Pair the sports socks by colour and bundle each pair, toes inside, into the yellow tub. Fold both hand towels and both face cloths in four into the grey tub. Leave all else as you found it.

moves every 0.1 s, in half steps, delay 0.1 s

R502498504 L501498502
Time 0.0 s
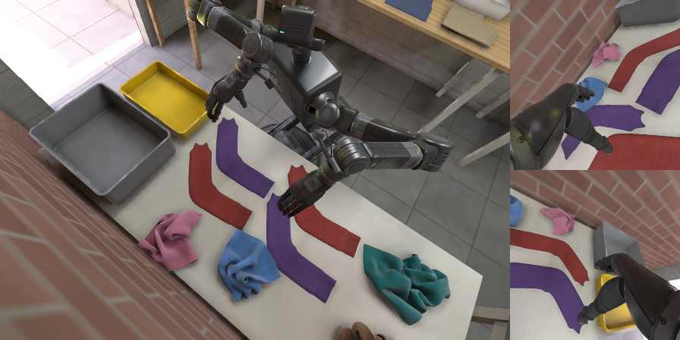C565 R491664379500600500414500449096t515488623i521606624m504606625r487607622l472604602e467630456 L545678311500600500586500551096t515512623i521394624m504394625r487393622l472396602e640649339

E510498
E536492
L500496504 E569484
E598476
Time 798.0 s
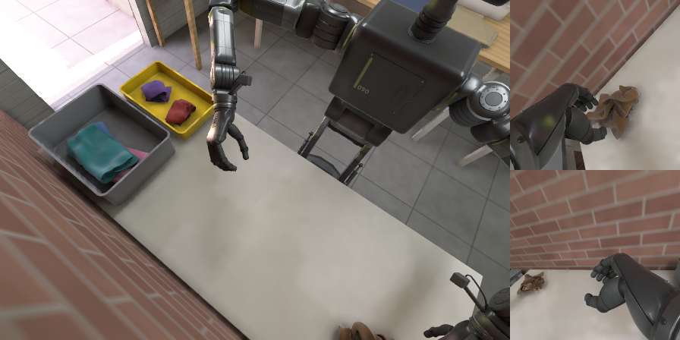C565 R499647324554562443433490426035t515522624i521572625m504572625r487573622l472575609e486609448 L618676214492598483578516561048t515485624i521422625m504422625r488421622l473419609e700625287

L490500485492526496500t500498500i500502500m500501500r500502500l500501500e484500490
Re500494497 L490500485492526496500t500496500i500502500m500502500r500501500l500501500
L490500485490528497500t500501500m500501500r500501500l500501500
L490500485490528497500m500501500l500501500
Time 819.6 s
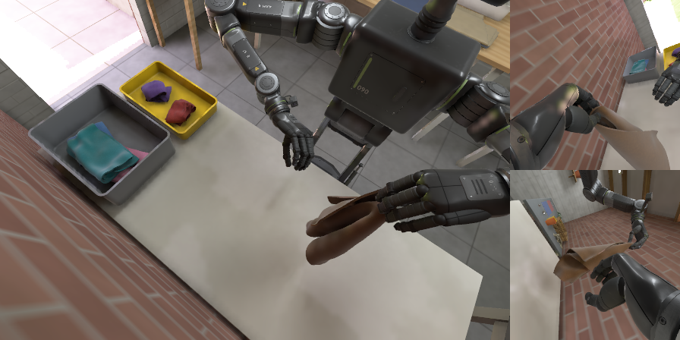C565 R539647323499560420569443456030t515524624i521569625m504569625r487570622l473572609e484621439 L563594280465594500594535500000t516455622i523442626m503445624r488449622l473448609e667600274

R524500498484488525500r500499500 L498498501500516500500
R524502498483488524500t500505499i500498500m500499500 L498498501500516500500
R524502498482488525500t500499500i500501500m500501500 L500498500500516500500
R522504498483488524500t500499500i500500501m500500501 L500498500500516500500
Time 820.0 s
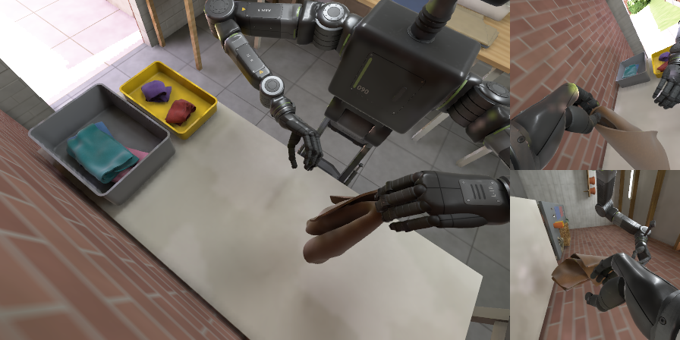C565 R544647323496549413582452469028t515525624i521569625m504569625r487569622l473571609e484624437 L563594280465594504593535489000t516455622i523442626m503445624r488449622l473448609e665602273

R522502498483488524500i500501500 L500498500500516500500
R522502498482490522500m500499500 L498496501500514500500e489500499
R522502498482490522500i500499499 L497496500500514500500
R523502500483490521500t500501500 L500498500500516500500
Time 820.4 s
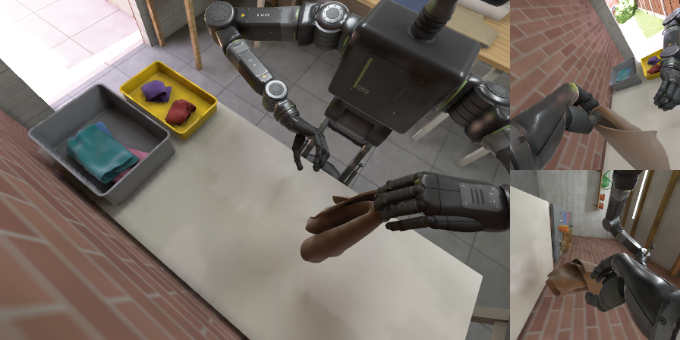C565 R548647322496537407591464482029t515525624i521569625m504569626r487569622l473571609e484628435 L562594279466594508591535479000t516455622i523442626m503445624r488449622l473448609e662603272

R522502498483492521500 L500500500500516500500
R523502497482492519500 L498498501500514500500
R523502497484492518500t500499500i500502500l500499500 L498498501500514500500
R520502497484492518500t500503500i500499500m500499500 L500496500500514500500
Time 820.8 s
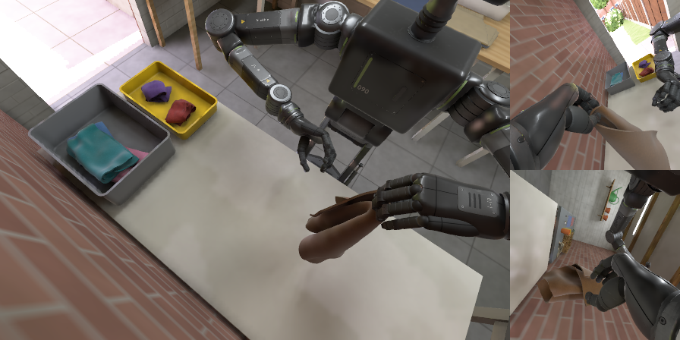C565 R552647321498524403597476492028t515526624i521568625m504568625r487569622l473571609e485633432 L562594279467594512589535469000t516455622i523442626m503445624r488449622l473448609e659604272

R520502497484492515500t500500501i500500501 L500496500500514500500
R520502497484494515500t500503500i500499500 L498498501500514500500
R520502497484494515500t500499500 L498498501500514500500
R523502497486494514500m500501500 L500498503500514500500
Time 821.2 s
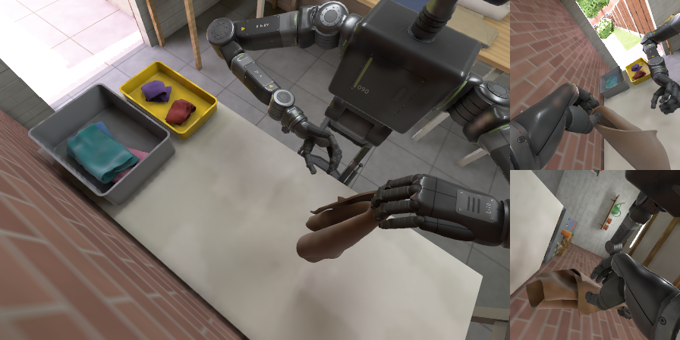C565 R557648320501512401599487499027t515526625i521568625m504568625r487569622l473571610e486637430 L561594279469594515585535460000t516455622i523442626m503446624r488449622l473448609e655604272

R522502495486494514500m500501500r500499500 L501498502500514500500
R522502495486494514500m499500500 L498498501500514500500
R520502497487494513500m500499500 L498498501500514500500
R520502497487496510500 L498498501500514500500
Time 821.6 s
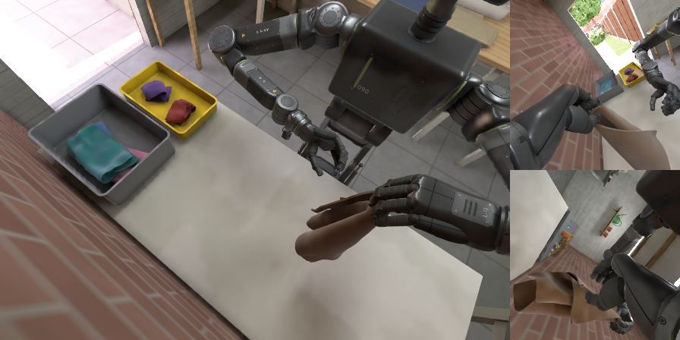C565 R561648319504502400600497504027t515526624i521568625m504568625r487568622l473571610e487642427 L561594279470594518580535452000t516455622i523442626m503446624r488449622l473448609e651604272

R520502497487496510500 L498496501500512500500
R522502495489496509500 L498496501499512498500
R521500494489496509500 L501496502497512500500e487492503
R521502494491496507500 L500498503498514501500
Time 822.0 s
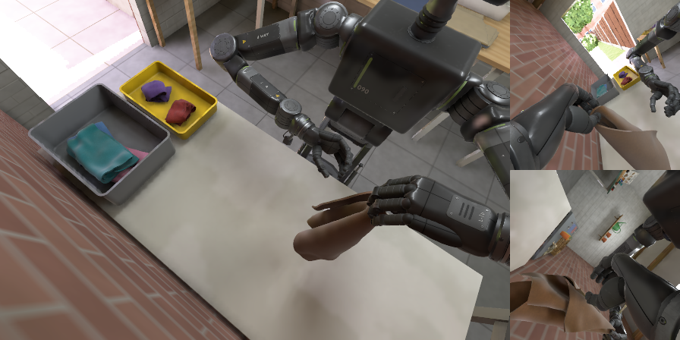C565 R565648318508493401600505507027t515526624i521568625m504567625r487568622l473571610e488646424 L561594279473594521576534445000t516455622i523442626m503446624r488449622l473448609e647604272

R519502495491496507500 L501498502500512500500
R512498498
L501498502500502500500
R502498503
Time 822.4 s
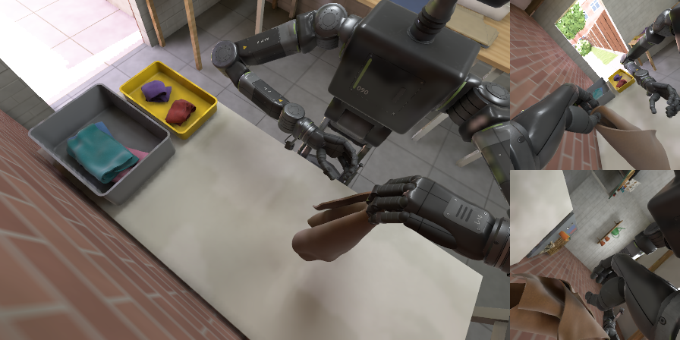C565 R569649317510487401599510509027t515526624i521568625m504567625r487568622l473571610e489649421 L560594279474594523571534439000t516455622i523442626m503446624r488449622l473448609e645603272

hold
hold
hold
hold
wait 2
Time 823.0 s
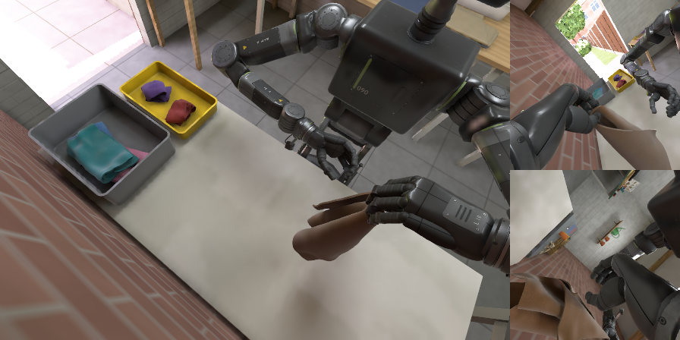C565 R569649317511488401599510509027t515526624i521568625m504567625r487568622l473571610e489649421 L560594279474594523571534439000t516455622i523442626m503446624r488449622l473448609e644603272

hold
hold
hold
hold
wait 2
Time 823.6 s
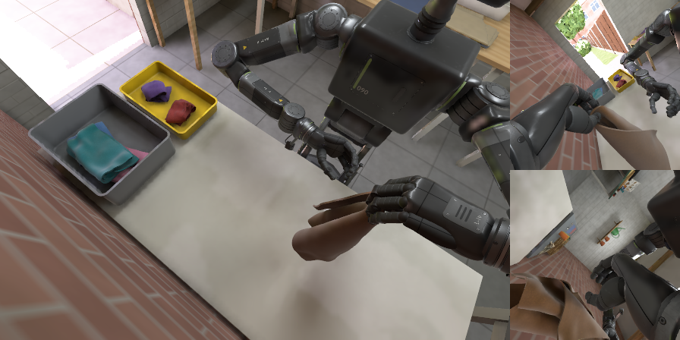C565 R569649317511488401599510509027t515526624i521568625m504567625r487568622l473571610e489649421 L560594279474594523571534439000t516455622i523442626m503446624r488449622l473448609e644603272

hold
hold
R502492480t500501500i500501500r500499500l500499500
R502486458t500506499i500499500m500499500l500498500
R502484448t500502500r500499500
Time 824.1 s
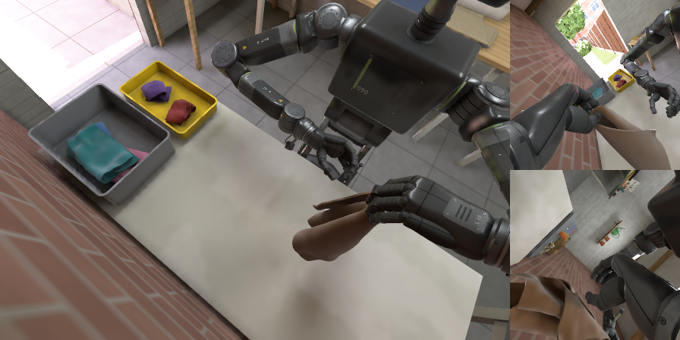C565 R569649315511488401599510509027t515526624i521568625m504567625r487568622l473570610e489648419 L560594279474594523571534439000t516455622i523442626m503446624r488449622l473448609e644603272

R503488452t500502500i500499500r500499500l500498500
R503488459t501508498i500496499m500497499r500499500
R504488463t501500500i500501500m500499500
R504492466t500505499i500498500m500498500
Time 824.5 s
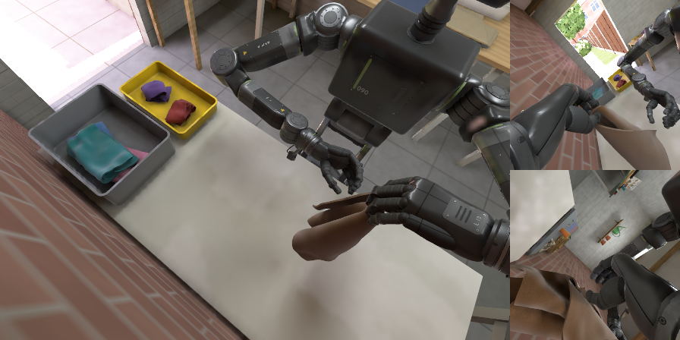C565 R570646305511488401599510509021t515531624i521566625m504566625r487567622l472568610e489646408 L560594279474594523571534439000t516455622i523442626m503446624r488449622l473448609e644603272

R504494466t499495501i500501501m500501500 L501496504
R505494468t499500500m500499500
R505494471t500496501i500500501m500501500
R505496478i500499500
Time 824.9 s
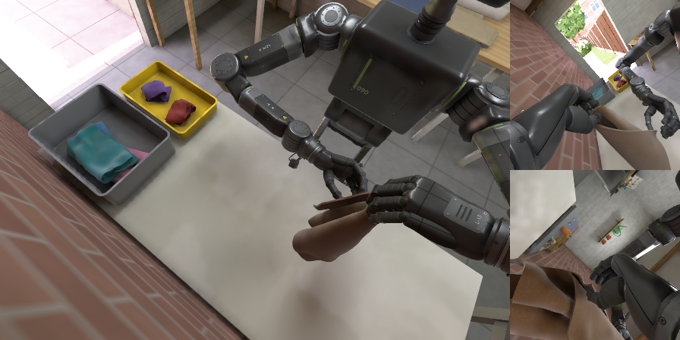C565 R570645297511488401599510509020t515531624i521566625m504565625r487566622l472568610e490645401 L560594279474594523571534439000t516455622i523442626m503446624r488449622l473448609e645603272

R504496486
hold
hold
hold
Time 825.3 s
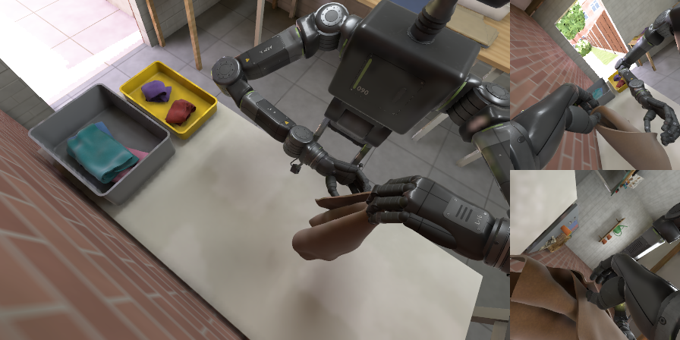C565 R571645293511488401599510509021t515529624i521565625m504566625r487566622l472568610e491644397 L560594279474594523571535439000t516455622i523442626m503446624r488449622l473448609e645603272

Rt500501500r500495500l500496500
Rt500507498i500496499m500498499r500494500l500494500
Rt500502500i500498500m500498500r500498500l500498500
R501498502t500505499i500498499m500499500r500498500l500498500
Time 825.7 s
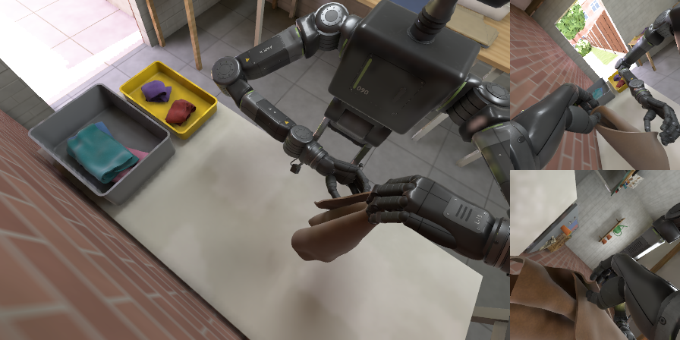C565 R571644293511488401599510509019t515531624i521564625m504565625r487562622l472564610e491644397 L560594279474594523571535439000t516455622i523442626m503446624r488449622l473448609e645603272

Rt501512496i500494498m500497499
Rt500499500i500500501m500501500r500499500l500500499
Rt500504499i500498500m500499500r500498500l500498500
Rt501513496i499492498m500496499
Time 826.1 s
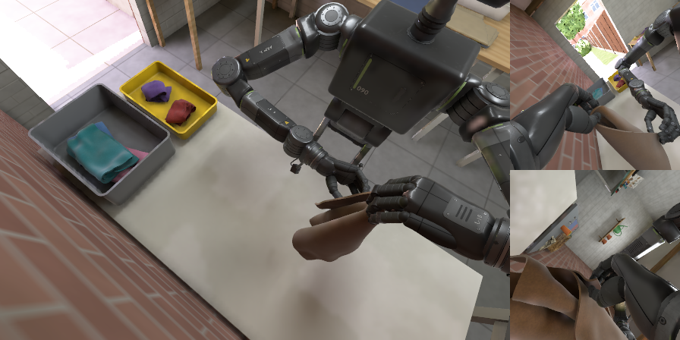C565 R571644293511488401599510509007t516539622i521560624m504563624r487561622l472563609e491644397 L560594279474594523571535439000t516455622i523442626m503446624r488449622l473448609e645603272

Rt504528487i499484493m500491497r500498500l500498500
Rt503523489i499487495m500492497r500498500l500498500
Rt503522489i500485494m500494498r500497500l500497500
Rt503522488
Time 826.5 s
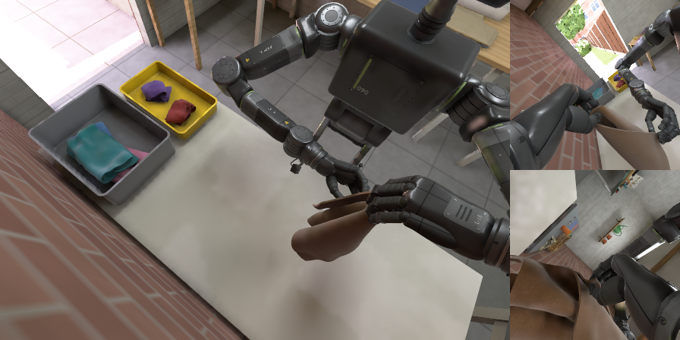C565 R571644293511488401599510509000t516543621i520559624m504558623r487558622l472561609e491644397 L560594279474594523571535439000t516455622i523442626m503446624r488449622l473448609e645603272

Rt503523488i500483494m500495499r500498500l501498500
Rt503524488m501494499r500498500l501498500
Rm501494498
Rt503525487i497482493m501494498r500498500l500498500
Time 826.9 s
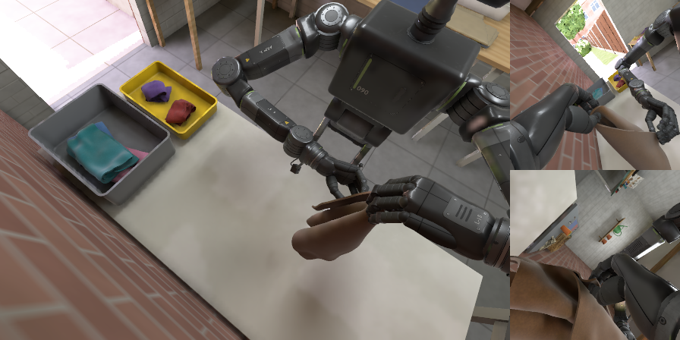C565 R571644293511488401599510509000t517543621i523558625m504556623r487556622l473558609e491644397 L560594279474594523571535439000t516455622i523442626m503446624r488449622l473448609e645603272

Ri497481493m500493498r500498500l500498500
Rm500493497
Rt503526486i498481492r500498500l500498500
Rt503527486i498481492m500493497
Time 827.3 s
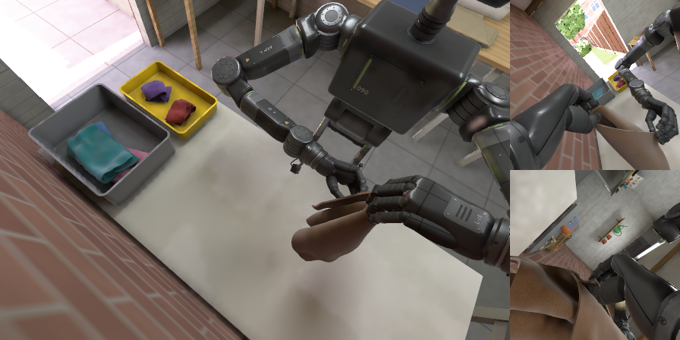C565 R571644293511488401599510509000t516543622i522558625m504555624r487553622l473555609e491644397 L560594279474594523571535439000t516455622i523442626m503446624r488449622l473448609e645603272

hold
hold
Rt503527486i497480492r500499500l500499500
hold
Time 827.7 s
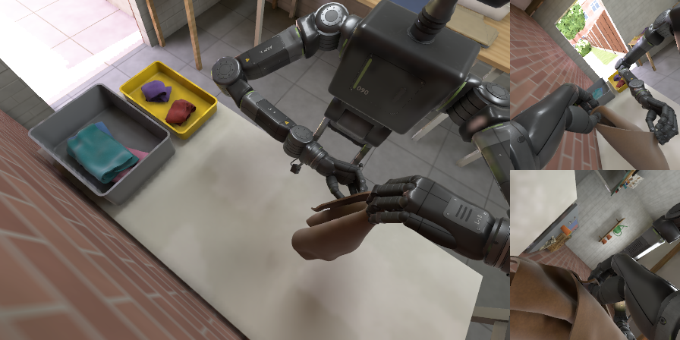C565 R571644293511488401599510509000t516544622i524558625m504555624r487552622l473554609e491644397 L560594279474594523571535439000t516455622i523442626m503446624r488449622l473448609e645603272

Rm501493497
Rt503527486m501492497r500499500l500499500
R501496504
hold
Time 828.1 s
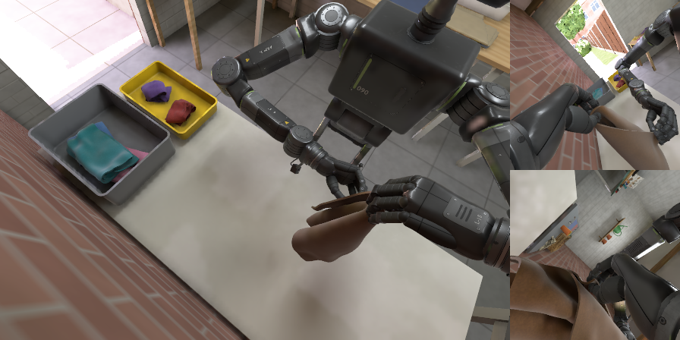C565 R571644293511488401599510509000t516545622i526556626m505555624r487551622l472553609e491644397 L560594279474594523571535439000t516455622i523442626m503446624r488449622l473448609e645603272

Rt503527485i493481492m500491496
Rr500499500
Ri496480491
Ri501478491
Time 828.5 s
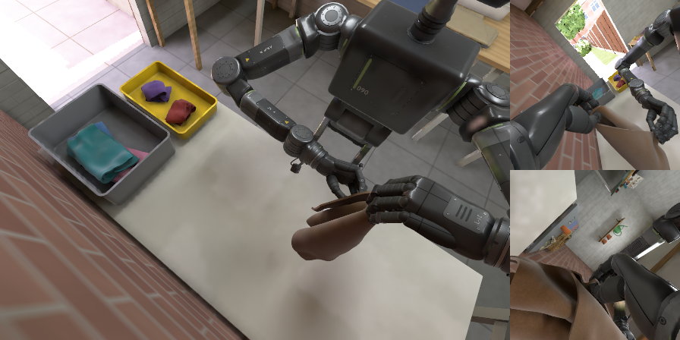C565 R571644294511488401599510509000t512546622i518558626m504555625r487550622l472552609e491644397 L560594279474594523571535439000t516455622i523442626m503446624r488449622l473448609e645603272

Rl500499500
hold
Ri492484492
Rt505526486
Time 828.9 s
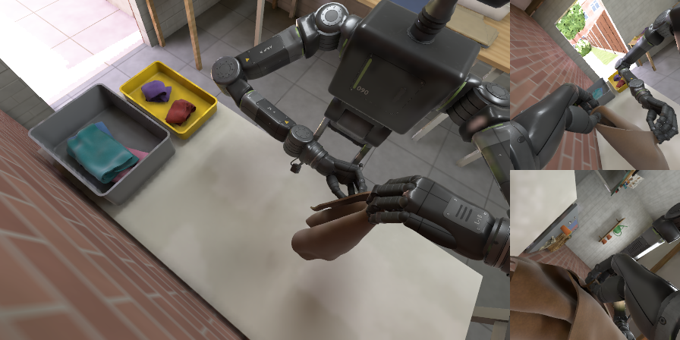C565 R571644294511488401599510509000t515547621i529551625m504556625r487550622l472552609e491644397 L560594279474594523571535439000t516455622i523442626m503446624r488449622l473448609e645603272

hold
Ri496483492
hold
Rt507524486
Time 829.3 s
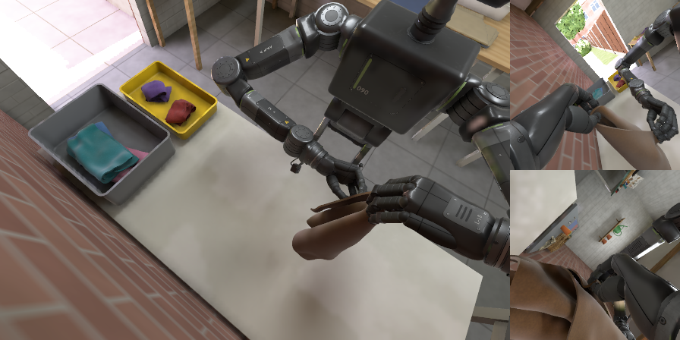C565 R571644294511488401599510509000t512548621i521554625m503556625r487550622l472551609e491644397 L560594279474594523571535439000t516455622i523442626m503446624r488449622l473448609e645603272

Rm502489495
hold
hold
hold
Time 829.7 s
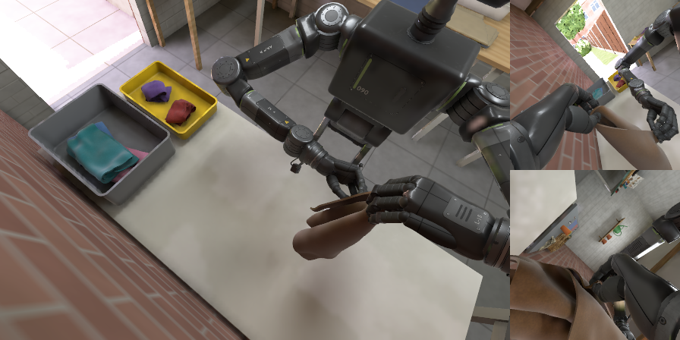C565 R571644294511488401599510509000t510549621i518554625m502557625r487550622l472551609e491644397 L560594279474594523571535439000t516455622i523442626m503446624r488449622l473448609e645603272

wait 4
L501498502
R501494507503502500500 L502498496502500499500
R497490512507506499500 L501498489502498496500
R495486517510510497500e481434495 L503498485502498496500
R493484521513512497500e481422495 L503500482502496496500
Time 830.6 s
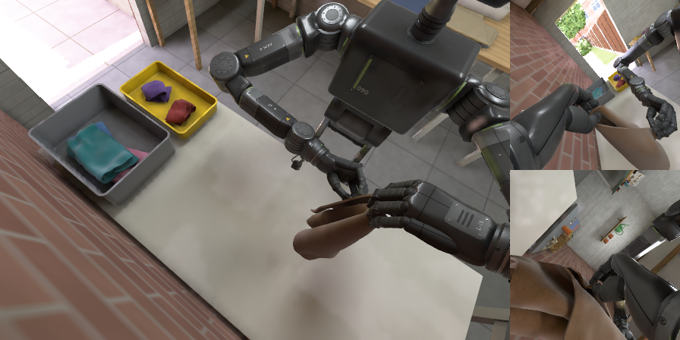C565 R571643295508491401599509507000t510549621i518554625m502556625r487550622l472551609e490640397 L560594277475594523572534440000t516455622i523442626m503446624r488449622l473448609e644603272

R492480522514512499500e483416495 L504502479503496495500
R490478523516514498500e488412494 L503504478504496492500
R490476523517516496500e489414499 L504504476504496492500
R489472524519516495500e494414502 L504506476504494492500
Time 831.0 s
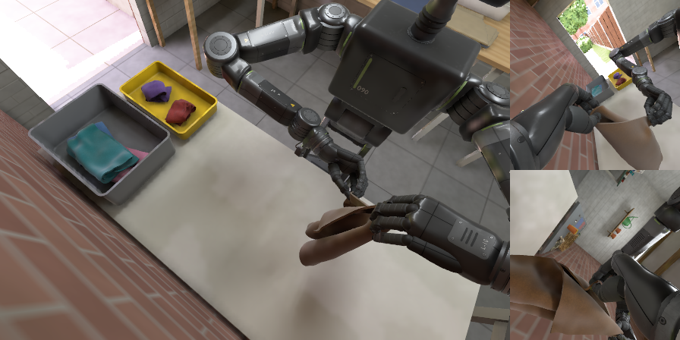C565 R568640299498501400600507498000t510548621i518554625m502556625r487550622l472551609e486623396 L561595272479594526575532443000t516455622i523442626m503446624r488449622l473448609e643602273

R489468524521516494500 L506508475505494493500
R487464523522518493500 L507510474507494492500
R486462521524520491500 L507514474505494491500
R486458521524520491500 L506516475505494491500
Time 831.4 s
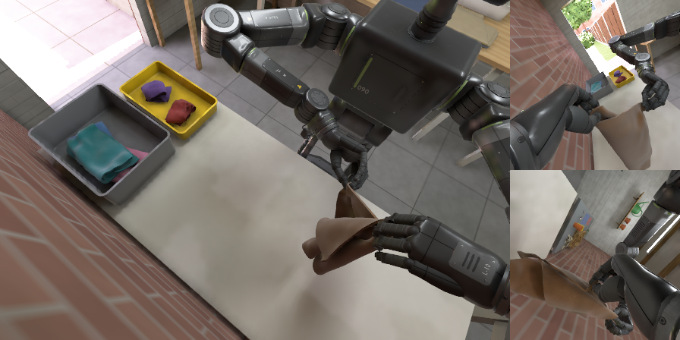C565 R565634303486517402599504487000t510548621i519554625m503556625r487550622l472551609e486606397 L563597266483594529579531447000t516455622i523442626m503446624r488449622l473448609e642601273

R487456518524520491500 L505518478507492492500
R485452517525520490500 L507522479508492491500
R484450512524520489500 L508524481507492489500
R485450510523520487500e539404530 L506524485507492489500
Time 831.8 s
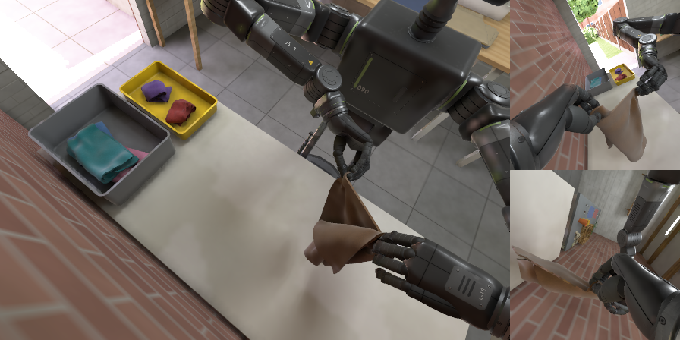C565 R561625307475534410596501473000t510548621i519553625m503556625r487551623l472551609e489586400 L564602261487593533584528453000t516455622i523442626m503446624r488449622l473448609e641602273

R485448507523520487500 L506524488508492491500
R485448504522520485500 L507524492508492491500
R486448501522520485500 L508524494509492493500
R486452498520518484500 L506524498508492494500
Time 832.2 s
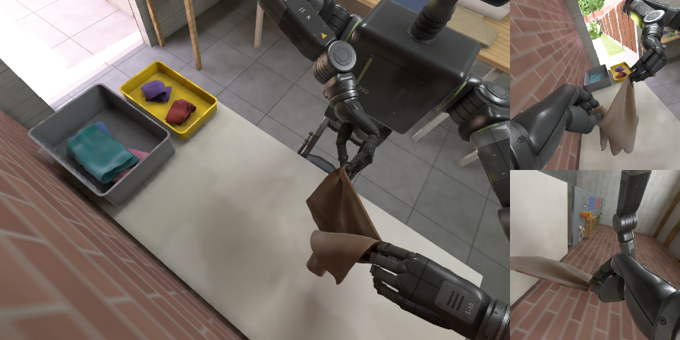C565 R558616308467551420592498460000t510547621i519553625m503556625r487553623l472551609e498566407 L565607259491592538588525460000t516455622i523442626m503446624r488449622l473448609e641604273

R486450496520518484500r502492496e569424529 L504524499508494494500
R487452493518518483500e567436523 L504522502507494492500
R488454492516516485500e550456514 L502522506507494492500
R488458489513514484500e516486500 L501520507508494494500
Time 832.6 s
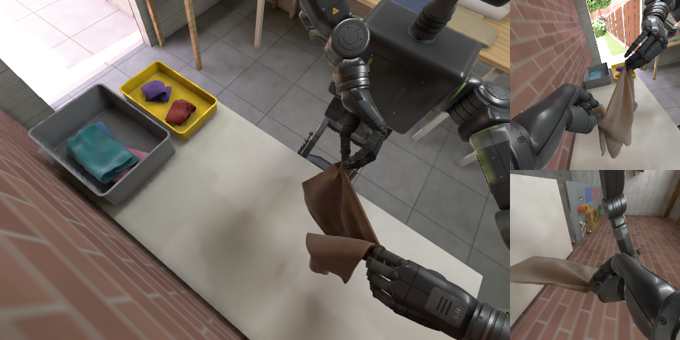C565 R555607306464565433586494449000t510547621i519553625m503555625r488550622l472551609e512551413 L566613259494590544591523466000t516455622i523442626m503446624r488449622l473448609e642608272

R490464490512514486500r500496498e486512488 L501518507508494494500
R490468490513512487500e473524483 L501516507506494495500
R490472490511512488500e481520482 L500512510505494496500
R493474491508510488500e490512485 L500510510505496496500
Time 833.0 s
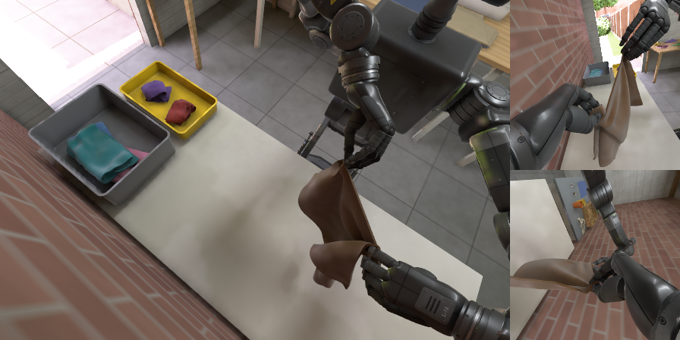C565 R553600303465574442580492441000t510547621i519553625m503555625r487549621l472551609e512551411 L566617260495588548593521471000t516455622i523442626m503446624r488449622l473448609e645611272

R496478495507508489500 L502508509505496496500
R496480495507508492500r501496498 L502508509505496496500i497520492e509498498
R496486498505506493500 Lt502483492i497516494m501505499r500498500l500498500e507498499
R497492502503504495500 Lt500498499i497506497m501499500r500494500l499494500
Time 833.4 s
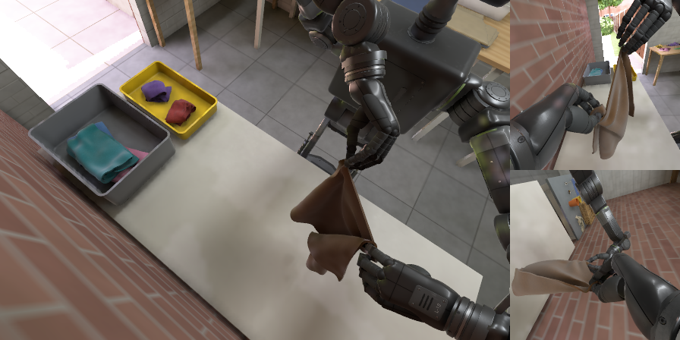C565 R552596301466579448576490436000t510547621i519553625m503555625r487548621l472551609e511553409 L566619262496586551595520475000t517455622i525443626m503445624r488449622l473448609e647612271

R495496504503504498500 Lt498512502i497497499m501493501r500489500l500491500
R494494505503504498500 Lt499510502i498500499m501496501r500494500l500494500
R495492507503506495500 Lt499517503i498495500m500492501r500492500l500493500
R494492505503506495500 Li499496500m500496500r500497500
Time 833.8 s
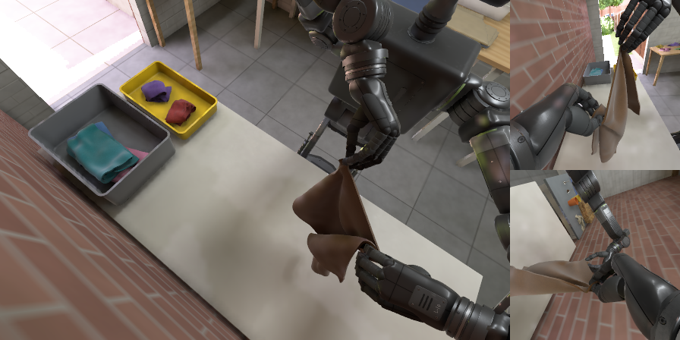C565 R551596302467581451574490434000t510547621i519553625m503556625r488546620l472551609e510553408 L566619262496586551595520475006t517462623i521441625m504440625r488440622l473439609e647612271

R492490506503508495500 L506498501502498499500t497516501i499492500m500494500r500494500l500493500
R491488507505510493500 L510500497503494498500t499504500i500497500m500498500r500498500l500497500
R488484507507514489500 L515502490508490494500i500497501m500497501r500497500l500496500
R486482508506516488500 L522504485512486493500i501499500m500498500r500498500
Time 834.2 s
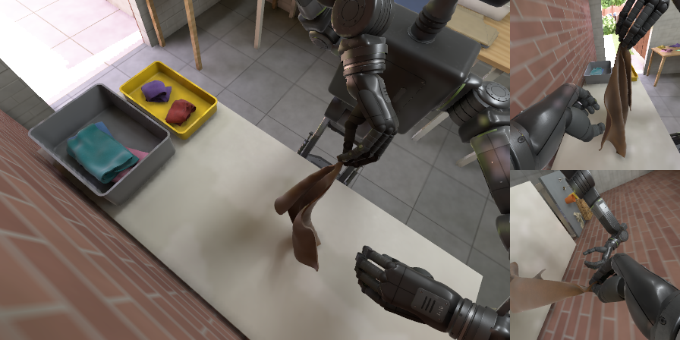C565 R549594302468584456570490429000t510547621i518553625m503556625r488545619l472551609e510553408 L568619261495585552596519478026t515476624i520434625m504435625r488435622l473433609e648612271

R482480509507520487500 L526508482515480490500
R479480512507522487500 L528510480517476492500i500499500m500499500r500498500l500499500
R479480512506522485500 L528512480518476491500i500499500l500499500
R480480513505520483500e506492513 L525512483521476491500t500501500i500499500m500499500l500499500
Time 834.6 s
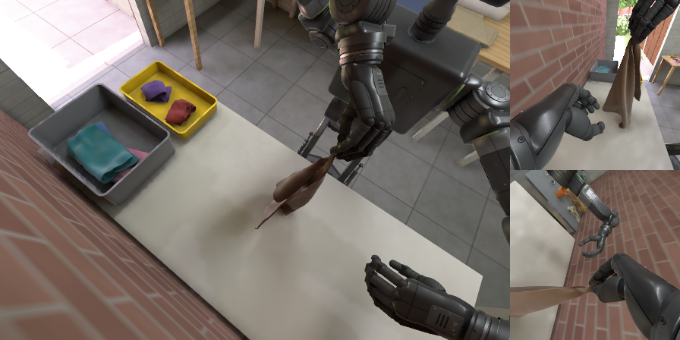C565 R545591304470589465558488419000t510547621i518553625m503556625r488545619l472551609e511552410 L573621257492579561599515494026t515474624i521433625m504433625r488432622l473430609e654614271

R477482513505520483500 L518512488521476494500r500499500l500499500
R479484512504520486500 L514514492519476495500
R480484511503518488500 L509514498520476497500
R482486509503518488500 L504514505519478498500
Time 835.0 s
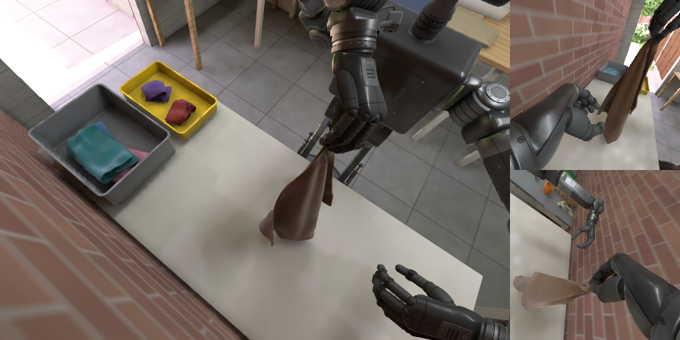C565 R541587306476593472544485412000t510547621i518553625m503556625r488545619l472551609e512551412 L576624254484569570599510513028t515475624i521432625m504432625r488431622l473430609e661618272

R482488509503518488500 L502516509520478499500
R482488509503516488500 L503518513518478501500
R480486511500516487500 L502522516518478501500
R482488509500516487500e487512503 L501522520520478502500e548516513
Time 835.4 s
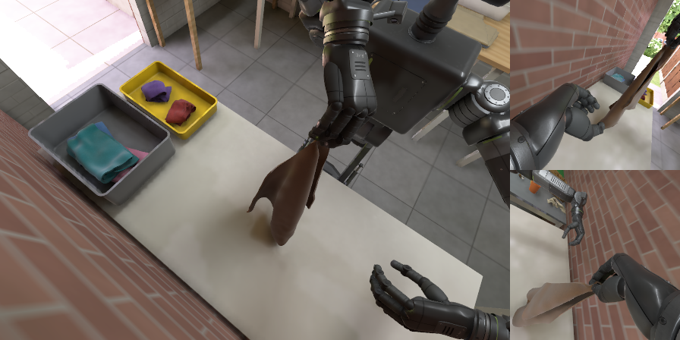C565 R538585307481595477532484407000t510547621i518552625m503556625r488545619l472551609e512551414 L577628256472559576595507530028t515475624i521432625m504432625r488431622l473429609e669623273

R482488509501516489500 L499524524521478504500
R481490508501516489500 L500526528521478504500
R481488508500516487500 L498528532519476505500
R482490509500516487500 L497528535519476508500
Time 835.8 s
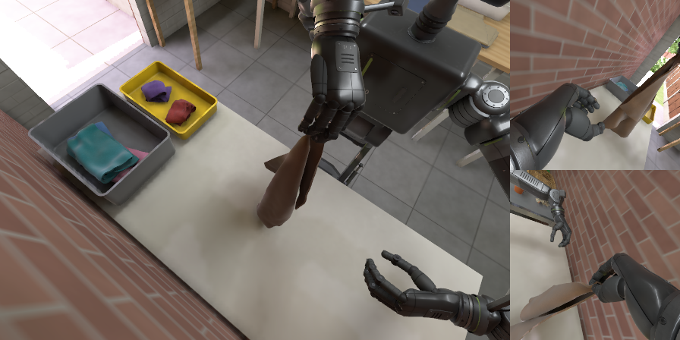C565 R534584308487597479520482404000t510547621i518552625m503556626r488545619l472551609e510552415 L576633260458547578589504546028t515475624i521432625m504432625r488431622l473429609e679627277

R482490509500516487500 L496530539519476508500
R482490509498516488500e492506506 L492532542520476509500
R481492508498514488500e488510504 L489534547520476509500
R481494508498514488500e488510504 L487536548519476511500
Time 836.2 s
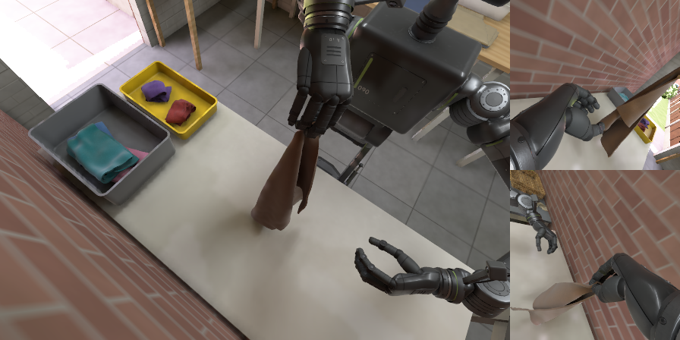C565 R531582310493598480508481402000t510547621i518552624m503556626r488545619l472551609e509553416 L574639268442532575579502561028t515475624i521432625m504432625r488431622l473429609e689630282

R481494508498514488500 L486538552518476513500
R482494507498514491500 L484534551517476512500e521540524
R489494506499510493500 L490522536511484507500
hold
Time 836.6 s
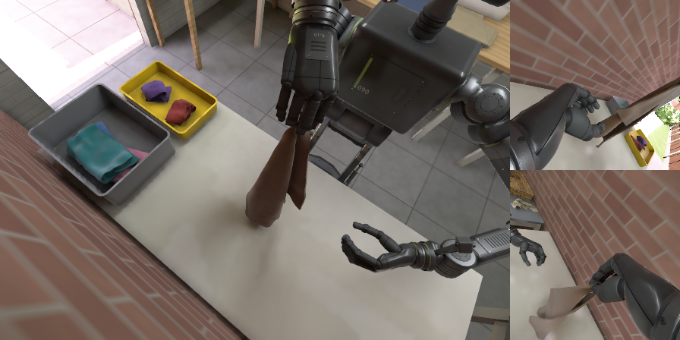C565 R527581310499598480497480402000t510547621i518552624m503556626r488545619l472551609e507554418 L570646278428518567568500574028t515475624i521432625m504432625r488431622l473429609e695636287

hold
hold
R498500501
hold
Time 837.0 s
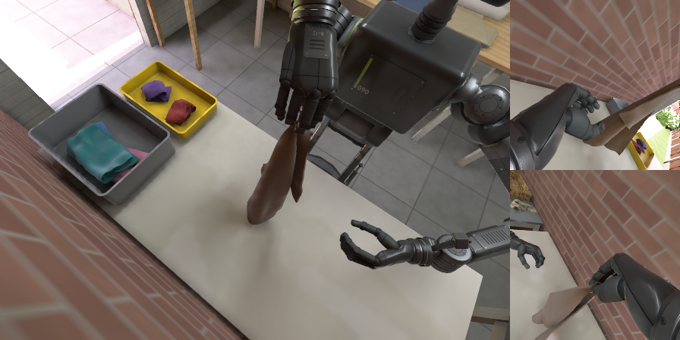C565 R527581310499598480496480402000t510547621i518552624m503556626r488545619l472551609e507554418 L570647278427517566567500574028t515475624i521432625m504432625r488431622l473429609e696638288

L497498502
R497500502 L495498504
hold
hold
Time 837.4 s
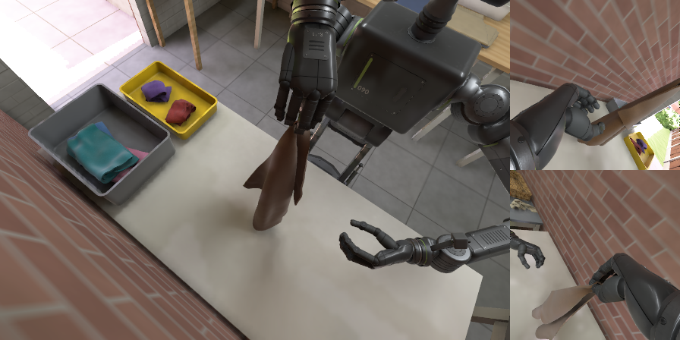C565 R527581310499598480496480402000t510547621i518552624m503556626r488545619l472551609e507555418 L569647278427517566567500574028t515475624i521432625m504432625r488431622l473429609e695638287

hold
L500498503
hold
hold
